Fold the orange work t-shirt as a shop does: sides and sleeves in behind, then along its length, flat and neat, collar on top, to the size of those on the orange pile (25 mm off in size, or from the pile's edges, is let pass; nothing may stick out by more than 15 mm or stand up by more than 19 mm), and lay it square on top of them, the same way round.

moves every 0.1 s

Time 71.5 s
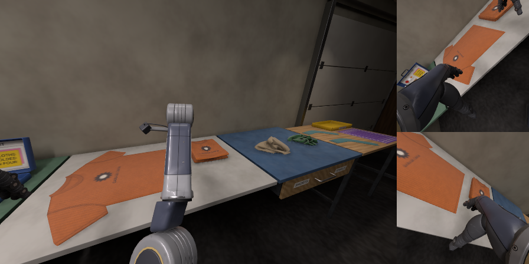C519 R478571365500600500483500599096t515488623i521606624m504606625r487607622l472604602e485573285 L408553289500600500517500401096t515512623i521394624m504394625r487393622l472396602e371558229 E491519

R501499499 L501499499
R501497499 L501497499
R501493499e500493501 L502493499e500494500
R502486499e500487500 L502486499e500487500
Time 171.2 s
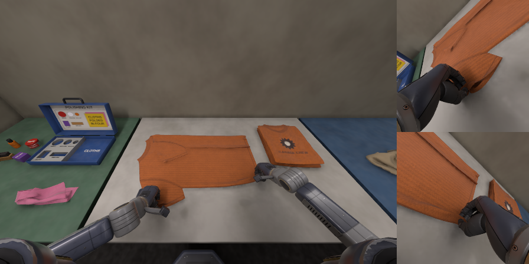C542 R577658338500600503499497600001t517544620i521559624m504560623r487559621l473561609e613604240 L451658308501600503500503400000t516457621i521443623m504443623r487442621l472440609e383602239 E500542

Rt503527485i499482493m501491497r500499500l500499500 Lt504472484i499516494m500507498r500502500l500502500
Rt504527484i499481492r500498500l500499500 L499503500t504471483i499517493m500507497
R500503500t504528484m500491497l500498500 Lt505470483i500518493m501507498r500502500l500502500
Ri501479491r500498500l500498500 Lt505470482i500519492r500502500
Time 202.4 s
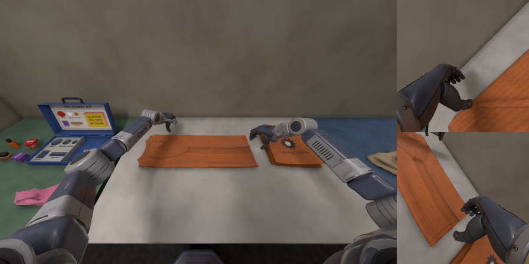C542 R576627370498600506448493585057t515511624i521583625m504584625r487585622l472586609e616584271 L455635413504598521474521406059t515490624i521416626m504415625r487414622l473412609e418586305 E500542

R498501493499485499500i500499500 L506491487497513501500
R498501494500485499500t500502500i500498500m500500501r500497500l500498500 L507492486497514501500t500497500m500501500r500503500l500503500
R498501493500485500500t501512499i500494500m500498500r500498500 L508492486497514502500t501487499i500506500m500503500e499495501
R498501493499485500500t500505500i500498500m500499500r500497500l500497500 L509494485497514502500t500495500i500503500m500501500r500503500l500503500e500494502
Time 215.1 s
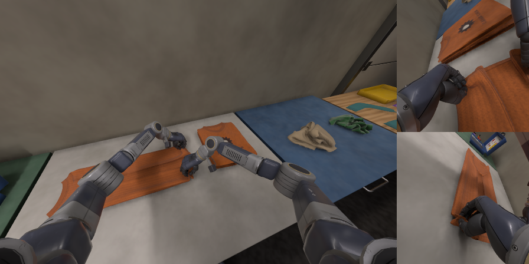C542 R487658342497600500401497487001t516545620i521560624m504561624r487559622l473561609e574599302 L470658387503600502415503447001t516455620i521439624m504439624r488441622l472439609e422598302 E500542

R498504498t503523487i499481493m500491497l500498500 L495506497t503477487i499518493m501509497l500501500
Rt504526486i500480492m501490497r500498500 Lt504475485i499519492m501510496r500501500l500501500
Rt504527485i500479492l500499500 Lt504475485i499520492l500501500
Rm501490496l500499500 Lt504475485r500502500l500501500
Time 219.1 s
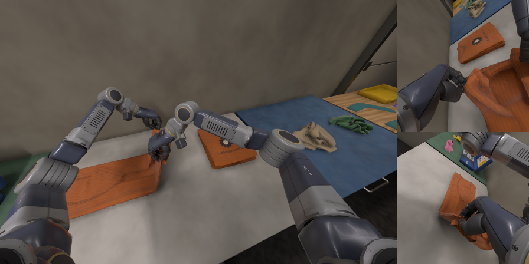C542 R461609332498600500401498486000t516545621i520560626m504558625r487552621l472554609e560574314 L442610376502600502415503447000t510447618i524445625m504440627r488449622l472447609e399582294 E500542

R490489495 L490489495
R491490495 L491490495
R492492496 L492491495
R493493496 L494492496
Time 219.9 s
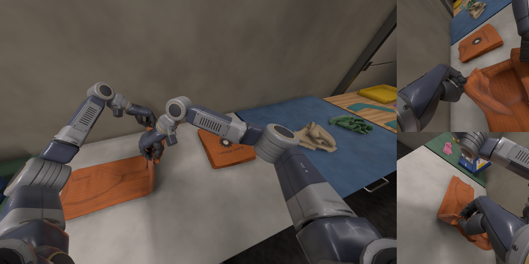C542 R455605330498600500401498487000t516545621i520560626m504558625r487552621l472554609e555570315 L437605375502600502415503447000t510447618i524445625m504440627r488449622l472447609e396580292 E500542

hold
hold
hold
R502500499 L502500498
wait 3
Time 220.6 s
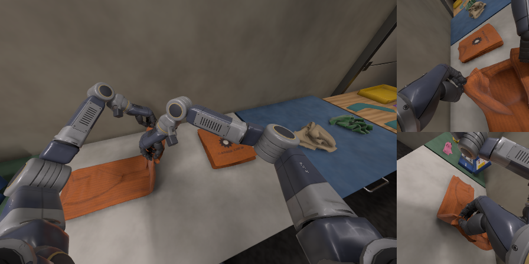C542 R456605330497600500401497487000t516545621i520560626m504558625r487552621l472554609e555570315 L437605374502600501415503447000t510447618i524445625m504440627r488449622l472447609e396580292 E500542

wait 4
B499502500
B497510500
B493520500
B489531500
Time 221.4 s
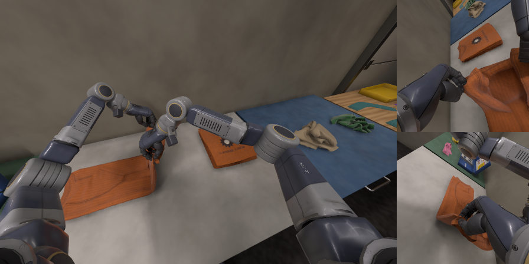C542 R455605330497600499401497487000t516545621i520560626m504558625r487552621l472554609e552570314 L437605374502600501415502447000t510447618i524445625m504440627r488449622l472447609e393580291 E500542

B486540500
B483548500
B481553500
B480557500
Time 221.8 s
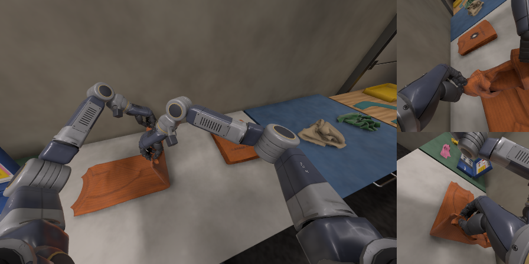C542 R456605330497600500401497486000t516545621i520560626m504558625r487552621l472554609e555570315 L437605374502600501415503447000t510447618i524445625m504440627r488449622l472447609e396580292 E500542

B480559500
B479559501
B480557501
B481554500
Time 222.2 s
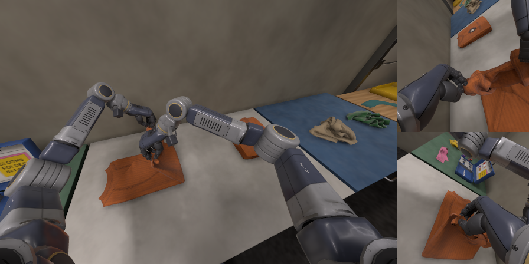C542 R456605330498600500401498487000t516545621i520560626m504558625r487552621l472554609e555570315 L438605374502600501415503447000t510447618i524445625m504440627r488449622l472447609e397580292 E500542

B483548500
B486540500
R503499499 B489532500
B492522500
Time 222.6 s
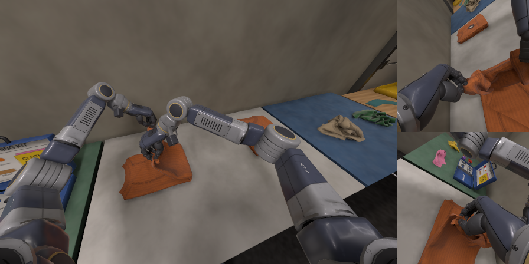C542 R456605330498600500401498486000t516545621i520560626m504558625r487552621l472554609e556570315 L438605375502600502415503447000t510447618i524445625m504440627r488449622l472447609e398580293 E500542

B496512500
hold
hold
hold
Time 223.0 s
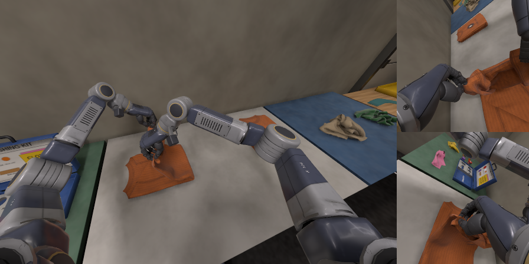C542 R456605330497600500401497487000t516545621i520560626m504558625r487552621l472554609e556570315 L438605375502600501415503447000t510447618i524445625m504440627r488449622l472447609e397580292 E500542

hold
hold
hold
hold
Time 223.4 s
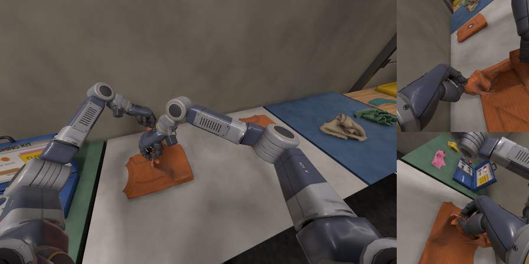C542 R456605330498600500401498487000t516545621i520560626m504558625r487552621l472554609e555570315 L437605374502600502415503447000t510447618i524445625m504440627r488449622l472447609e396580292 E500542

hold
hold
hold
hold
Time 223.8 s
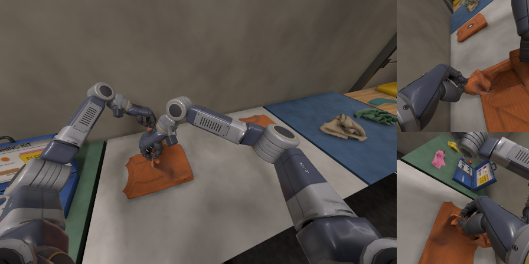C542 R456605330497600500401497487000t516545621i520560626m504558625r487552621l472554609e555570315 L437605374502600501415503447000t510447618i524445625m504440627r488449622l472447609e396580292 E500542

hold
hold
hold
R499501498 L499501498
R497504497 L497503497
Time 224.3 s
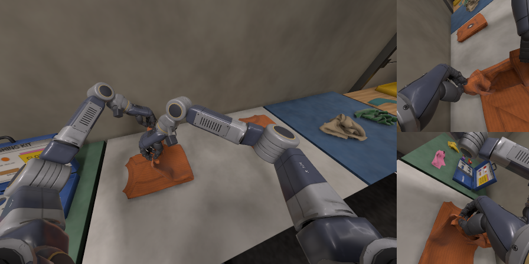C542 R455605330497600500401497487000t516545621i520560626m504558625r487552621l472554609e555570315 L437606374502600501415503447000t510447618i524445625m504440627r488449622l472447609e396580292 E500542

R495506497 L495505497
R494506497 L494506497
R493507496 L493507497
R493508496 L492507497
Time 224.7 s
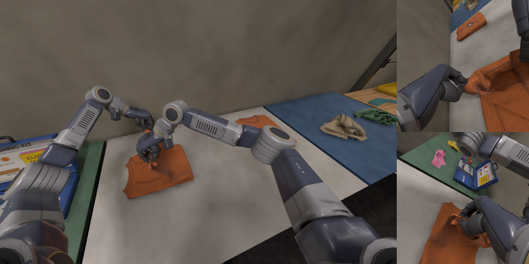C542 R452608329498600499401498487000t516545621i520560626m504558625r487552621l472554609e552572315 L434609374502600502415503447000t510447618i524445625m504440627r488449622l472447609e395582290 E500542

R492509496 L492508496
R491510495 L491509496
R491510495 L490510496
R490511495 L490511496
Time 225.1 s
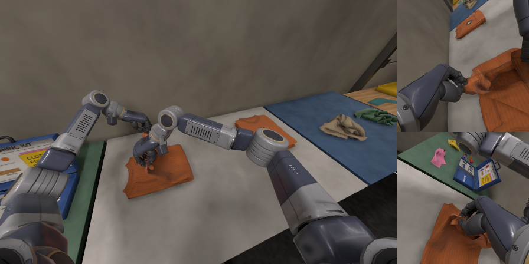C542 R449612327498600499401498487000t516545621i520560626m504558625r487552621l472554609e549574314 L430612373502600502415503447000t510447618i524445625m504440627r488449622l472447609e394585288 E500542

R490512495 L490512495
R490513495 L489513495
R489514495e490504498 L489514495
R489514495 L489514495
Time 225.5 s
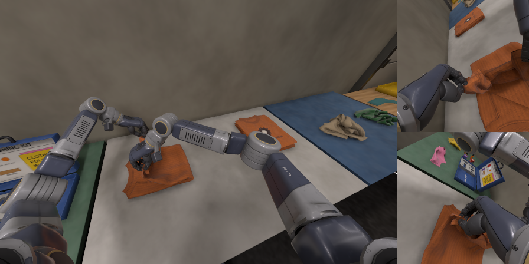C542 R443619326498600499401498487000t516545621i520560626m504558625r487552621l472554609e545576314 L425619371502600501415503447000t510447618i524445625m504440627r488449622l472447609e393588285 E500542

R489515495 L489514495
R490515495 L489514495
R490515495 L490514496
R490515495 L490515496
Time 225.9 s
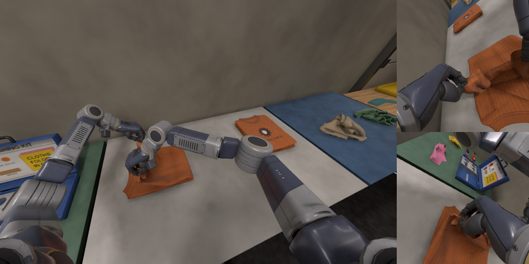C542 R438626324498600499401498486000t516545621i520560626m504558625r487552621l472554609e540579312 L420626369502600501415503447000t510447618i524445625m504440627r488449622l472447609e393591283 E500542

R490516495 L490516495e498504496
R490516495 L490515495
R491516495 L490514495
R491514495e489504496 L491515495
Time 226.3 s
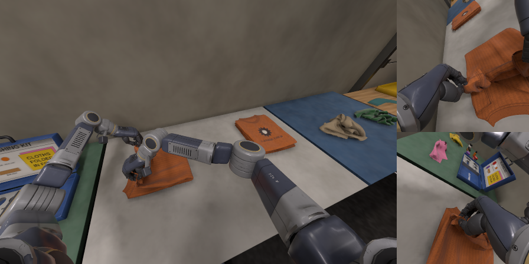C542 R433633322498600499401498487000t516545621i520560626m504558625r487552621l472554609e535582310 L415633368502600502415503447000t510447618i524445625m504440627r488449622l472447609e392593280 E500542

R492514495e489504496 L492515496
R492514496e489506495 L492514496
R493514496e490506495 L492513496
R493512496 L493513496
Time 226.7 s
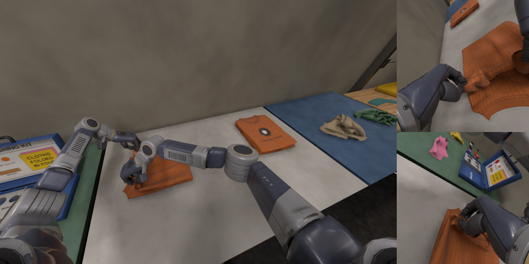C542 R429640321498600499401498486000t516545621i520560626m504558625r487552621l472554609e531585309 L411640366502600501415503447000t510447618i524445625m504440627r488449622l472447609e393596279 E500542

R494512496 L494512496
R495511496 L495511496
R496510497 L496509496
R496508497 L497508497
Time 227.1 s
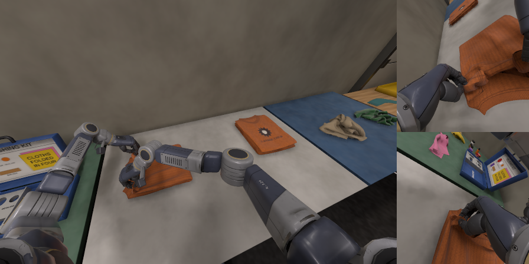C542 R427645320498600499401498487000t516545621i520560626m504558625r487552621l472554609e528587307 L408645365502600501415503447000t510447618i524445625m504440627r488449622l472447609e393598278 E500542

R496507497 L497507497
R497506498 L498506498
R499503498 L499503498
hold
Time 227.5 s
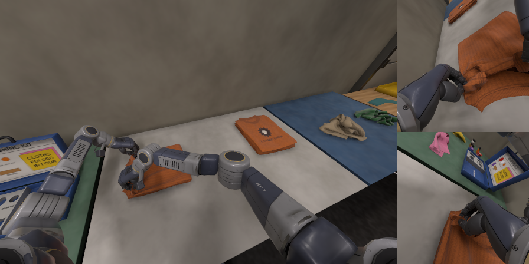C542 R425648319498600499401498487000t516545621i520560626m504558625r487552621l472554609e526588305 L407648365502600501415503447000t510447618i524445625m504440627r488449622l472447609e394598278 E500542

hold
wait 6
Rt504529483i500476489m501489495r500501501l500501500 Lt509478487i496518491m501515493r500499500l500498501
R501500499t501509496i501493497m500503500r499513503l497512502 Lt506498500i497502499m500500498r499485502l498488503
Rt499474505i501520502m500519502r499533502l498531501 Lt504534508i499477503m500482500r499466502l499473502
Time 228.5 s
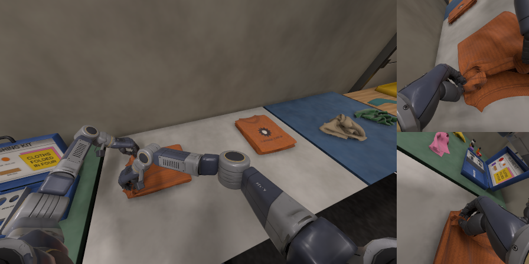C542 R425648319498600500401498487001t516545621i521561626m504561626r487560624l470561611e526588305 L407648365502600501415503447000t510447618i523443625m504437627r487441623l471440611e394598277 E500542

Rt499455504i501532501m500532501r500536500l500536498 Lt505554507i500462501m500469499r500464500l500461497
Rt499451502i500533500m501528500r501525498l503528495 Lt505555503i498463499m500472499r501476499
Rt500472498i500520497m501519498r501513498 Lt502530498i498479497m500482498r501487498l502484495
Rt500490498i500507498m500509498r501508498l501506497 Lt500509498i499494498m500492498r500491498l501494497
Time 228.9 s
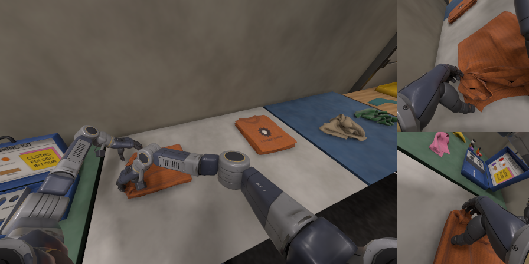C542 R425648319498600500401498487081t515498624i521595626m504593626r487592622l472595607e526588305 L407648365502600501415503447082t516503624i521404625m504407626r487408623l472407608e394598277 E500542

Rt500499500m500504499 Lt500501500m500496499
Rl500502499 Lt499499500r500497499
Rr500501500
hold
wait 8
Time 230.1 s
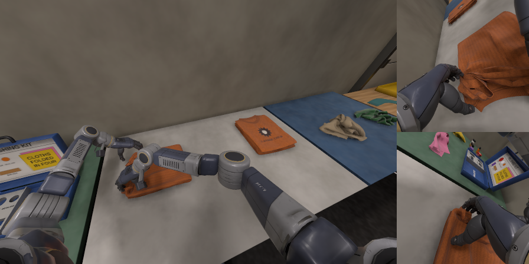C542 R425648319498600500401498487083t515498625i521596625m504596625r488597621l472595607e526588305 L407648365502600501415503447083t515502624i521404625m504404625r487404621l473406608e394598277 E500542

R500497501500499502500 L506497498499499502500
R498495504500499503500 L511494497498499503500
R498496505500499504500 L512494497498499504500
R498496504499498504500 L511495497498498504500
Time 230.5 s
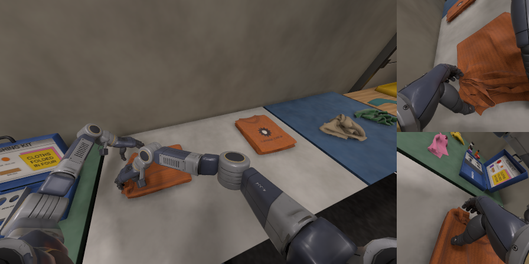C542 R424647321494600499401494485083t515498625i521596625m504596625r488597621l472595607e526589305 L410646364498600499416498446083t515502624i521404625m504404625r487404621l473406608e393599277 E500542

R498497504499498504500 L511496497497498504500
R497497504500498504500 L511496497497498504500
R498498504500498504500 L510496497498498504500e498495503
R498498503499498504500 L510497497498499504500
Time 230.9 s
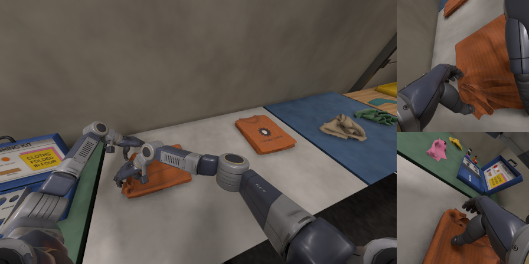C542 R422646323489599498402489482083t515498625i521596625m504596625r488597621l472595607e525590304 L413645363493600495418492444083t515502624i521404625m504404625r487404621l473406608e393598277 E500542

R498498502499498504500 L509498497497499504500
R499498502500499504500 L509499497497498503500
R499499503500499504500 L508499497498498503500
R499500503499498504500 L508500496498498504500
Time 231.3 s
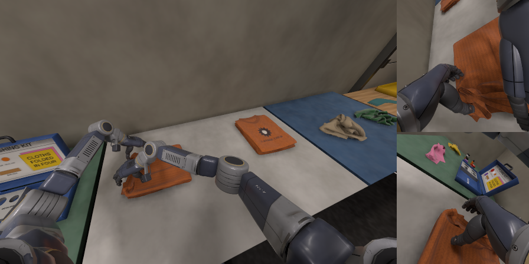C542 R421646325482598497404482480083t515498625i521596625m504596625r488597621l472595607e525592303 L417645362487599491420484442083t515502624i521404625m504404625r487404621l473406608e393597278 E500542

R499501501499498505500 L508502496497498504500
R499502502499499505500 L507503496497498503500
R500503503499499505500 L507503496497498503500
R500502501499499505500 L507504496497498504500
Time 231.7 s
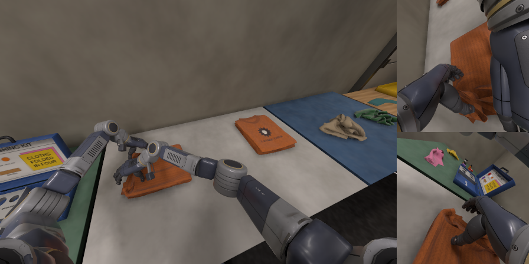C542 R420647326475597494406475478083t515498625i521596625m504596625r488597621l472595607e524594302 L420646361483597486423478440083t515502624i521404625m504404625r487404621l473406608e393596279 E500542

R499502501499499505500 L506504496498499504500
R499502500499498505500 L505503497498499503500
R499502500499498504500 L504503497498498503500
R499501500499499504500 L503502498498498503500
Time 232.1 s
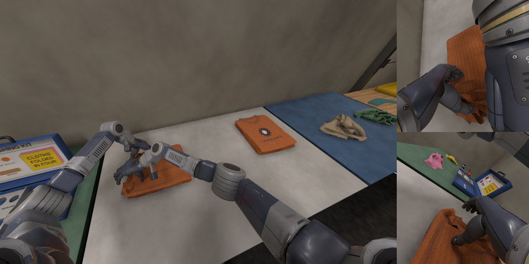C542 R418648327469595492408468476083t515498625i521596625m504596625r488597621l472595607e522596300 L421648359478596482426472440083t515502624i521404625m504404625r487404621l473406608e394596280 E500542

R498500498 L501500499498499502500
R497500496 L498499499
R496499495 L496499499
R496499495 L493500499
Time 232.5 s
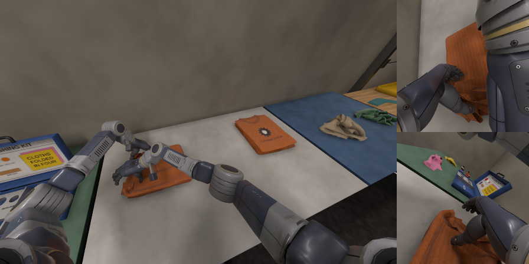C542 R417648326467594491409466476083t515498625i521596625m504596625r488597621l472595607e520596299 L421649359476595480427469439083t515502624i521404625m504404625r487404621l473406608e394596281 E500542

R496500493 L492499499
R496500492 L491499499
R495499492 L489499499
R495499492 L488499499
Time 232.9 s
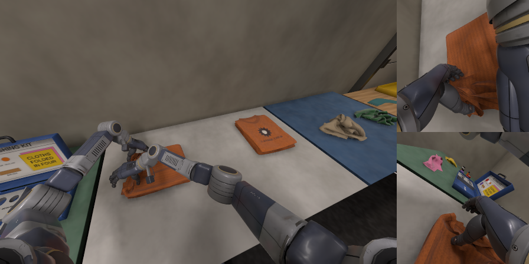C542 R414649323467594491409466476083t515498625i521596625m504596625r488597621l472595607e519596298 L416649359477595480427469439083t515502624i521404625m504404625r487404621l473406608e394595281 E500542

R495499491 L487499499
R494500490 L486500499
R494500490 L486499499
R495499490 L487499499e496494499
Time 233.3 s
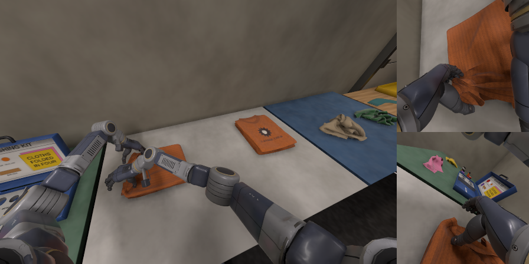C542 R411649320467594491409466476083t515498625i521596625m504596625r488597621l472595607e517597297 L410649359477595480427469439083t515502624i521404625m504404625r487404621l473406608e393595280 E500542

R495499490e496498500 L488499499
R495499491 L487499498
R495499492 L488499498
R495500491 L488500499
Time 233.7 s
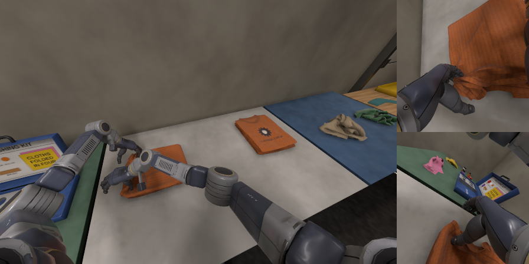C542 R408649317467594491409466476083t515498625i521596625m504596625r488597621l472595607e516596296 L404649359477595480427469439083t515502624i521404625m504404625r487404621l473406608e391593279 E500542

R495500491 L489500499
R495500492 L489499499
R495499493 L489499499
R495499492 L489500499
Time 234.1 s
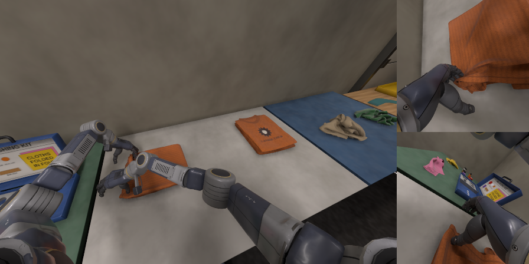C542 R406649314467594491409466476083t515498625i521596625m504596625r488597621l472595607e514596295 L399649359477595480427469439083t515502624i521404625m504404625r487404621l473406608e391592280 E500542

R495500492 L489500499
R496500492 L489500499
R496500492 L489500499
R495500492 L489500498
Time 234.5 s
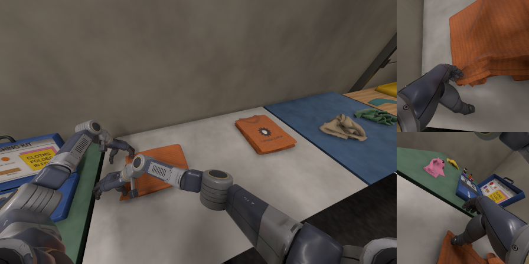C542 R403649311467594491409466476083t515498625i521596625m504596625r488597621l472595607e512596294 L394650359477595480427469439083t515502624i521404625m504404625r487404621l473406608e391591280 E500542

R495500492 L489499499
R495499492 L488499499
R495500492 L488500499
R496500492 L488500498
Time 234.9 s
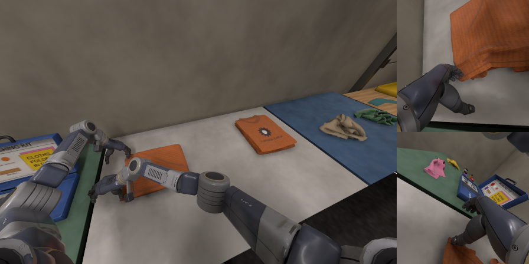C542 R400650308467594491409466476083t515498625i521596625m504596625r488597621l472595607e510596292 L388650359477595480427469439083t515502624i521404625m504404625r487404621l473406608e391590281 E500542

R496500492 L488500498
R495500492 L488500499
R495499492 L488500499
R496500492 L489500499
